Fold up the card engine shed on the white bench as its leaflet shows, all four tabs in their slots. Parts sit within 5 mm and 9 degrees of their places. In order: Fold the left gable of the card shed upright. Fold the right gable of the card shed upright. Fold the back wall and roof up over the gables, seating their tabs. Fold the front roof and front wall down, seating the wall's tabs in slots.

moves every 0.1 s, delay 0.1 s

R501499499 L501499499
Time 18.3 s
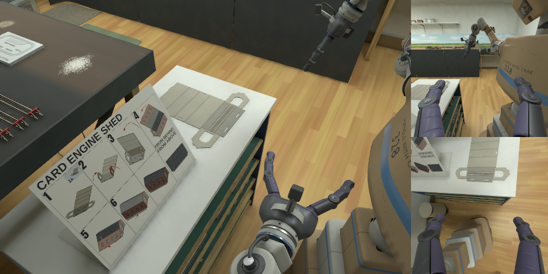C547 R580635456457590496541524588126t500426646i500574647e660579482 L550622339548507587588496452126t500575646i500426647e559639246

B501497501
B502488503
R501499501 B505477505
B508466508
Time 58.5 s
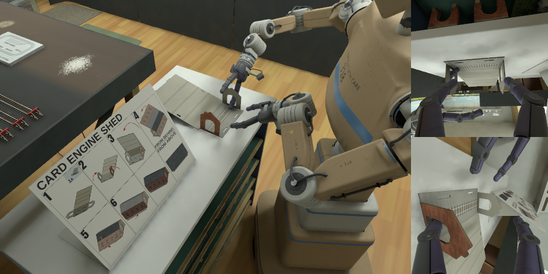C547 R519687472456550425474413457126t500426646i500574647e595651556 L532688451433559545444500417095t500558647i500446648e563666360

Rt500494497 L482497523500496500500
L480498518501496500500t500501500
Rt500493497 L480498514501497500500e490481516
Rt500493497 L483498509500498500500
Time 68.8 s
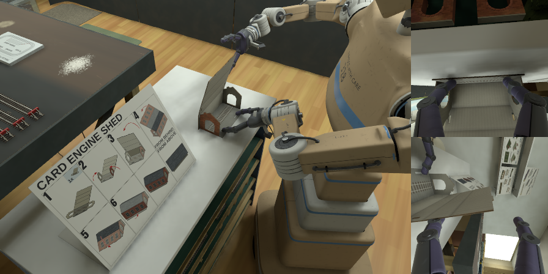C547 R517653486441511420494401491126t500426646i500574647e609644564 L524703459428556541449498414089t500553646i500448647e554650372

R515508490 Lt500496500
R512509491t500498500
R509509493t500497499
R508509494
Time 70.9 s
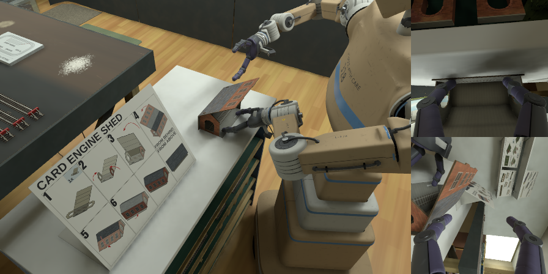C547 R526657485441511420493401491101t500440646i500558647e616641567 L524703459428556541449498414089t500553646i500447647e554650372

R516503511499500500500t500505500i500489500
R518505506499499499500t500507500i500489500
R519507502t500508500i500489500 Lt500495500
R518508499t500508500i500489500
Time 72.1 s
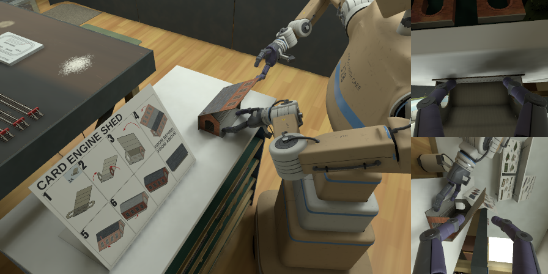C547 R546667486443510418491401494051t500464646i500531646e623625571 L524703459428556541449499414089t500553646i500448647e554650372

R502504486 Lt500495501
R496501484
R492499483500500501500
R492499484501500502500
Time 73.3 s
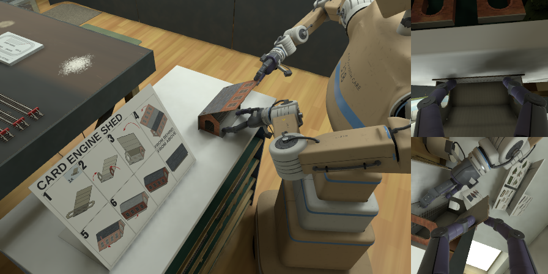C547 R543669475444510418523406473014t500484644i500514644e623642567 L524703459428556541449499414088t500553646i500448647e554650372

R504506497517497525500t500516493i500477488
R505510497519497528500t500494503i500509504 Li500504500
R505513497522496531500t500493504i500511505
R504517498525495535500t500492504i500512505 L501506499t500494501
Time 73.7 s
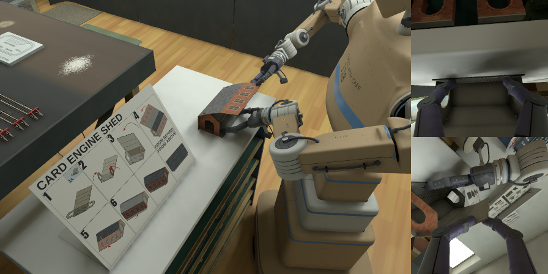C547 R544672474444510418554430454012t500484644i500513644e624644566 L524703459428556541449499414088t500553646i500448647e554650372

R501520498528495539500i500510504
R498521499529495541500
R495519501530495543500t500497501i500507502
R492517502529495541500i500505501
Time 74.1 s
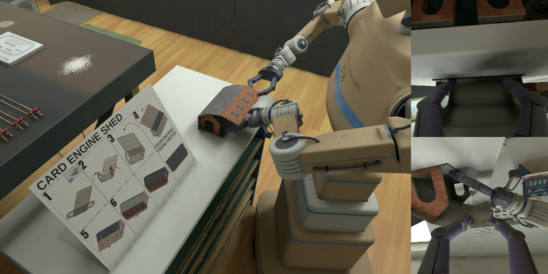C547 R544681474444510418582490443024t500480647i500520648e624649564 L524703459428556541450498414088t500553646i500448646e554650372

R490514504528495540500t500498500e491505497
R489511505527496537500i500502501e491503498
R488508505525496535500i500501500
R488506506524496534500t500499500i500499500
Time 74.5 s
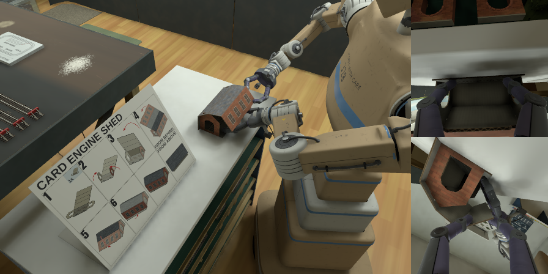C547 R540687476444510418573554457029t500479647i500524648e622652562 L524703459428556541450498414088t500553646i500448646e554650372

R489504506522497530500t500500499i500497499 Li500504501
R491503505519497526500t500501499i500496499
R493501504514498519500t500502499i500495498
R495500503509499512500t500505499i500492497
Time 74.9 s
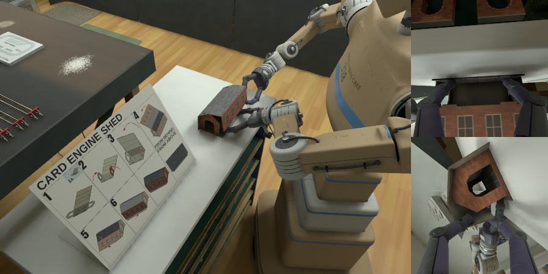C547 R536689479445510417545587481029t500478646i500523648e619653562 L524703459428556541450498414088t500553646i500448647e554650372

R498499501505500506500t500509497i500485495
Rt500513495i500479492
Rt500513495i500479492
Rt500511496i500483493
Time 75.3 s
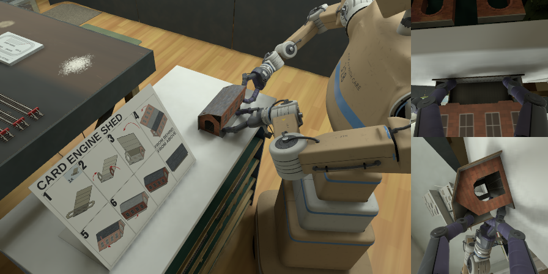C547 R535689479444510418538591486019t500482645i500517646e618653561 L524703459428556541450499414088t500553646i500448647e554650372

R501499500t500509497i500489496
Rt500506498i500492497
R504498499496500494500t500504499i500496499 Li500504500
R507498496488502483500t500503500i500498500
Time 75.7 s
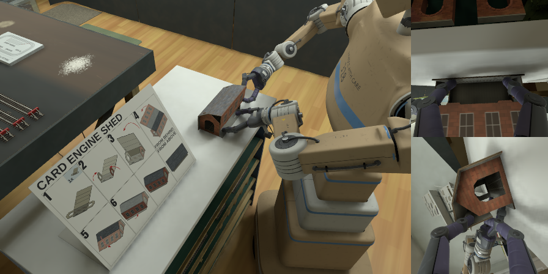C547 R535689479444511418539591485017t500482645i500515645e618653561 L524703459428556541450499414088t500553646i500448647e554650372

R511496494480504472500t500502500i500499500
R514492492475505465500i500499500
R514489491473504462500t500502499i500499500
R513487492474504462500t500500499i500502500
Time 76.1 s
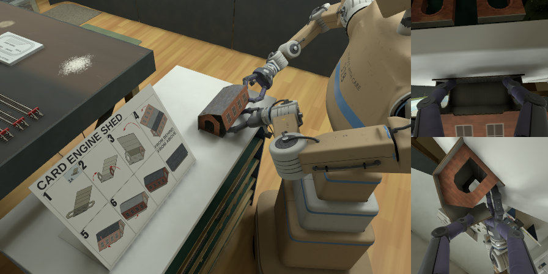C547 R539687477444510418570559460019t500481646i500516646e621652562 L524703459428556541450498414088t500553646i500448646e554650372

R511487493474504463500t500495500i500507501
R509487495475505464500t500495500i500509501
R509489499474505463500t500492500i500512501
R510490506472505462500t500495500i500508500
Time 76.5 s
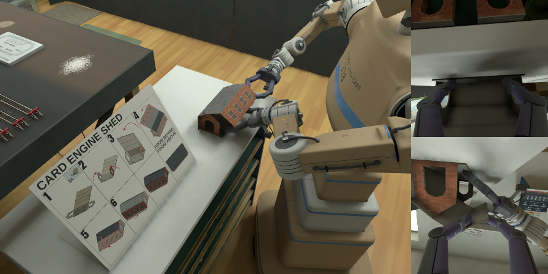C547 R543682475444511418583498444029t500476646i500522647e623650563 L524703459428556541450498414088t500553646i500448646e554650372

R511493512474505464500t500491500i500510500 L501504499
R513495516480503472500t500491500i500509500 L501500499
R505491517489501481500t500493500 L501497499
R491483515498497491500i500504500 L501495499t500494500
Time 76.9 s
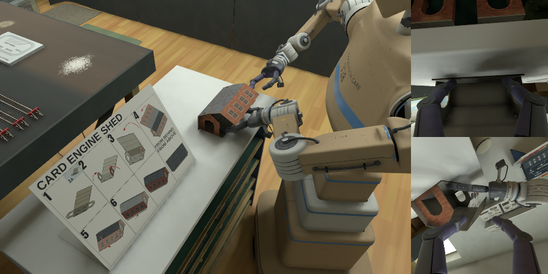C547 R548680481444511418565444449050t500466646i500533647e626642566 L524703459428556541450499414085t500551646i500449647e554650372

R479478511505493496500 L504494497t500500499i500501501
R473482507508490497500 L510495494500500499500t500504499i500498500
R470487503510489496500 L514496492499500498500t500505500i500497500
R469491500510489496500 L515496491499500498500t500504500
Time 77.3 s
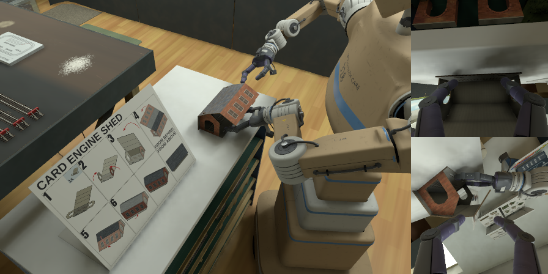C547 R538673485454520413566443452054t500464646i500535647e621636568 L527701458429558541449500414083t500550646i500450647e554651370

R470494496510489496500 L514497491499500497500
R471496492509489496500 L514498492498500497500
R473498489509491496500 L514498493498500497500t500511500i500489500
R475500487509492496500 L514498492498500497500t500522500i500477500
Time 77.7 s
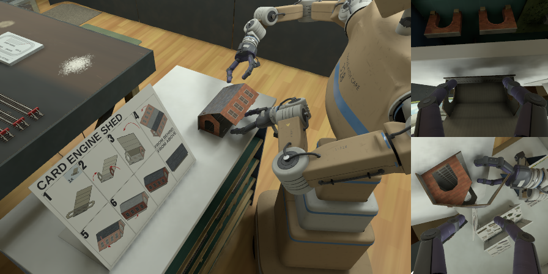C547 R526672483470533411570445455055t500464646i500535647e604644563 L532701455432561540449500414087t500553646i500449647e557657367

R479502484508492497500 L513498492498500496500t500520500
R482505481506493498500 L512498493498500496500t500511500
R488508482505496498500 L508498495498500497500t500504499
R495511485503498499500 Lt500501500
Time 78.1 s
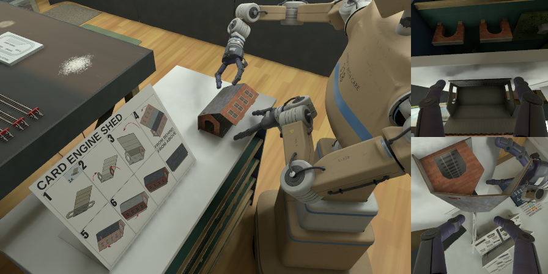C547 R517674476481543412573446458055t500464646i500535647e586644555 L537701452436566539449501414126t500574646i500426647e564666365

R499510489
L501499499
hold
hold
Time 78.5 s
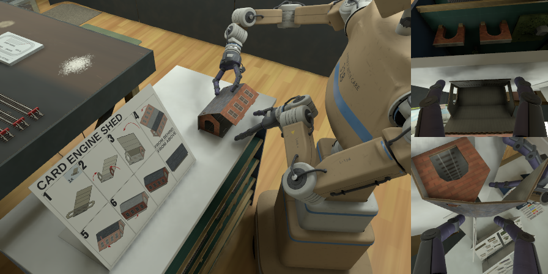C547 R516677473482544412573446458055t500464646i500535647e582645551 L538701452436567538449500414126t500575646i500426647e566668365

hold
R502502498 L501499500500498500500
R503505497501499502500
R504505497504499507500 L501499500500499501500
R505504497507499512500
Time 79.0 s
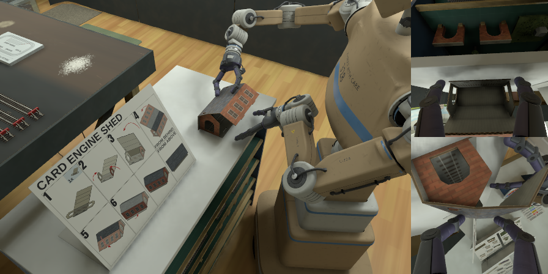C547 R517679473481545413575448458055t500465646i500535647e582645551 L538701452436567537451500413126t500575646i500426647e566668366

R506505497510500515500 L500498500
R505507497511500517500i500499500 L499499501
R505507497510500517500i500498500 L497499502
R504508498510500515500i500497500 L495499502
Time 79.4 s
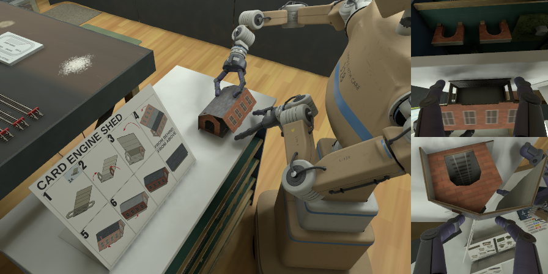C547 R518681472471550418583471453057t500464646i500538647e587646554 L537701452435567537451500413126t500575646i500426647e565667366

R503507498508500512500i500497500 L490499505
R503505498506500509500 L486499507
R503504498505500507500 L483499509
R503503499504500505500 L484499509
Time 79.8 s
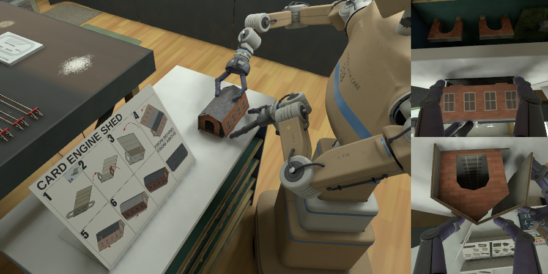C547 R518683472463552423586489451054t500464646i500534646e590647555 L532701455435567536451500413126t500575646i500426647e564666368

R503503499503500504500 L486499507
R502503499503500503500 L489498506
R502502499502500503500 L493499504
R502503499502500503500i500501501 L496500502i500501500
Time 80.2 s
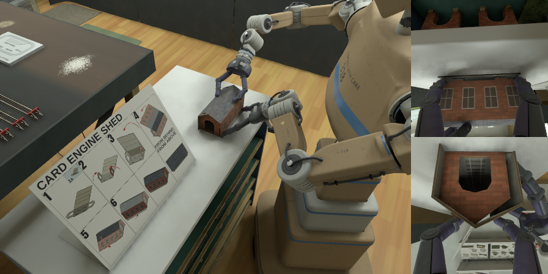C547 R518683472460553425587496451054t500464646i500534646e591647556 L526701458435567537451500413126t500575646i500426647e562663371

R502504499504500505500
R502505499505500506500 L501501499
R502507499505500507500 Lt500499500
R502508499505500507500t500500499
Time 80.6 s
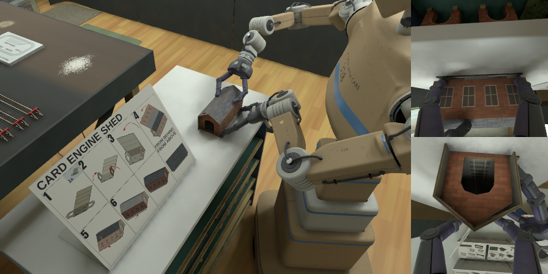C547 R518684471456552427587504451055t500464646i500536647e592648556 L526702459435567537451500413126t500575646i500427647e561662371

R502509499504500506500
R502511500504500504500
Rt500501500i500498500 L500500499i500499500
Rt500505500i500493499
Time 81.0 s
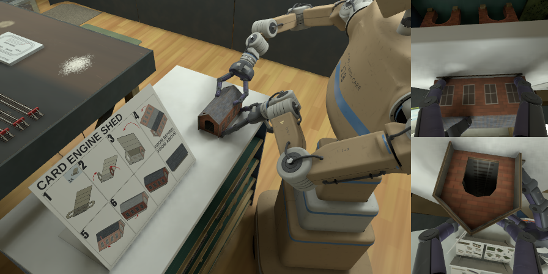C547 R519685471452551428586512451057t500463645i500537646e594649557 L526702459435567537451500413126t500574646i500427647e561662371

Rt500509499i500486498
Rt500514498i500480497 Lt500501500
Rt500513498
Rt500511498i500481497
Rt500509499i500484498
R501503501501500497500t500508499i500485498 L504499497
R501498501499500494500t500507499i500486499 L508498495
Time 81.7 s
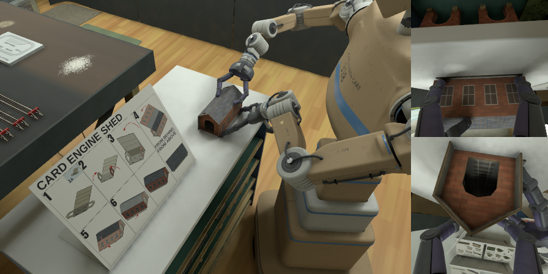C547 R519685471452550428586512451056t500465646i500537646e594649557 L526702459435567537451500413126t500575646i500426647e561662371

R501493500500500495500i500488498 L515496490
R502489500t500504499i500494499 L521492487500501499500
R503481500t500505500i500496500 L522490485500504499500
R504475501500500500500t500494501i500508502 L519489485500505499500
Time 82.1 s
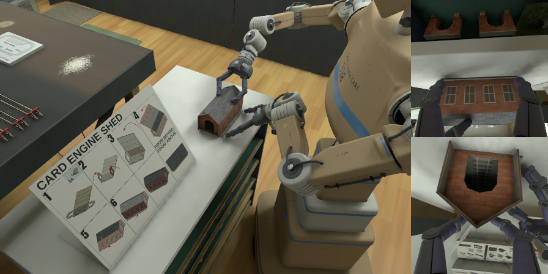C547 R518683472456553428587506451041t500470645i500527645e593647557 L531701456436567537450500413126t500575646i500426647e564665368

R503481501 L512493490
L504497496
Le501502499
R500499499
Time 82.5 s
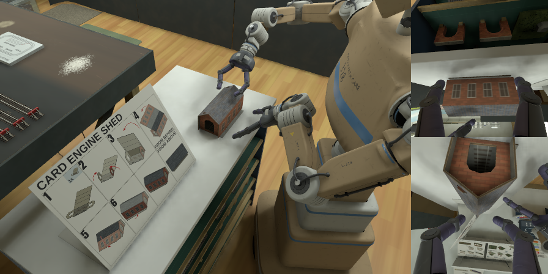C547 R519676472456553428587506451053t500465646i500534647e592644558 L536698452438568540446501416126t500575646i500426647e568670365

hold
L501498499500500501500
L501499499
hold
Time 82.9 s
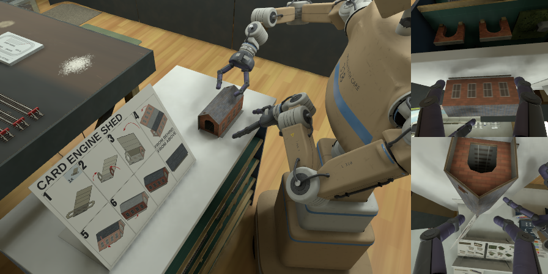C547 R519676472456553428587506451054t500464646i500535647e592644558 L536698452438568540446500416126t500575646i500426647e568671364

hold
R504489504t500498500i500502500 L504495495500503499500
R508479509t500486500i500514500 L508490492499507499500
R510476513t500474500i500526500 L509488490499508499500
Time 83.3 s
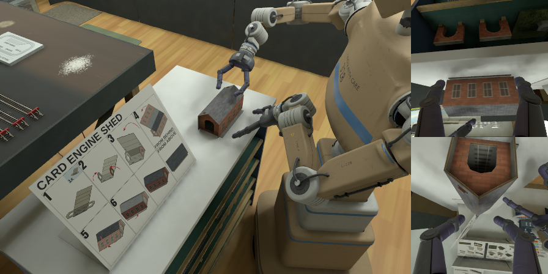C547 R519675473456553428587506451055t500464646i500535647e592644558 L536698452439568540445500416126t500575646i500426647e569672364

R511479514t500466500i500535500 L508489490499507499500
R510483515t500473500i500528499 L507490491499507499500
R510485515t500486499 L506491491499506499500
R509488514t500495499 L506492492499505500500
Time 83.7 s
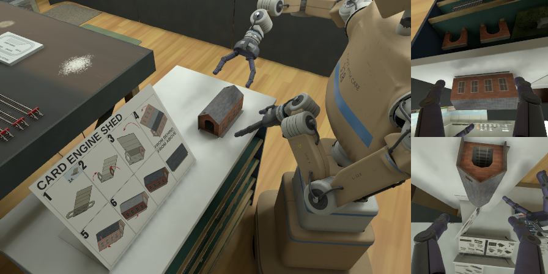C547 R523667479455553428587506451122t500430647i500569648e597637563 L540694448445570546436500423126t500575646i500426647e585682366

R509491511 L505493492499504500500
R505495506
L501498497
hold
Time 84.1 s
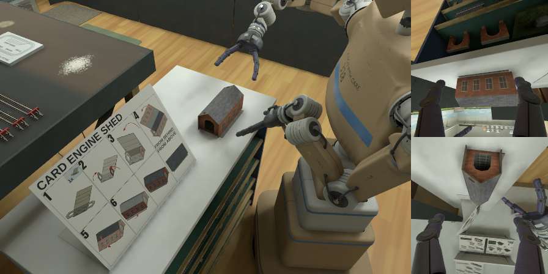C547 R526663485455553428587506451126t500425646i500574647e602633566 L542692446449571549431500428126t500575646i500426647e599686373

hold
hold
R502498499
hold
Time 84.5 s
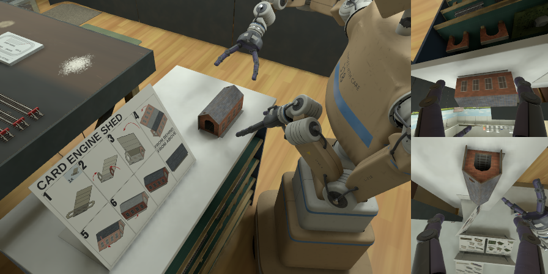C547 R526663485456553428587506451126t500425646i500574647e602633566 L541692445448571548431500427126t500575646i500426647e598686372

hold
hold
hold
hold
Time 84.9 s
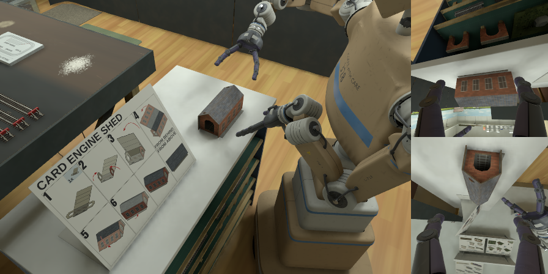C547 R526663485456553428587506451126t500425646i500574647e602633566 L541692445448571548431500427126t500575646i500426647e598686372

hold
hold
hold
hold
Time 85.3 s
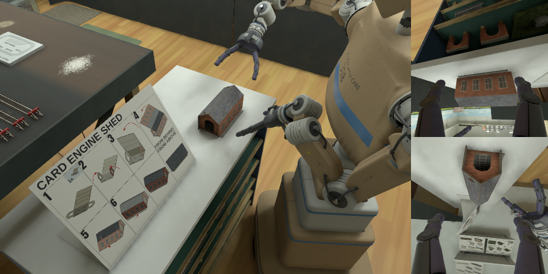C547 R526663485456553428587506451126t500425646i500574647e602633566 L541692445448571548431500427126t500575646i500426647e598686372

done
